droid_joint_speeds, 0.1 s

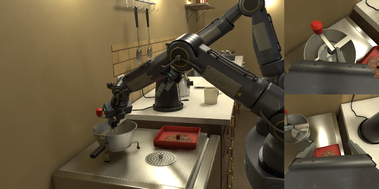R joints -40 24 -48 106 -8 21 7, 552 -255 231, 57 -7 -82, -11 -99 1, 110. L joints -18 62 -7 60 15 29 137, 713 -31 143, 47 -45 -76, -68 -73 1, 26. Torso joints 567. Base. Camera 178 973 516, 36 -91 -23, -93 -35 -6

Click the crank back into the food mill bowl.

[0.03, 0.01, 0.02, -0.02, 0.01, 0.00, -0.01, 0.00, 0.04, 0.08, 0.02, -0.02, 0.02, -0.05, -0.05, 1.00, 0.000, 0.000, 0.000, 0.00]
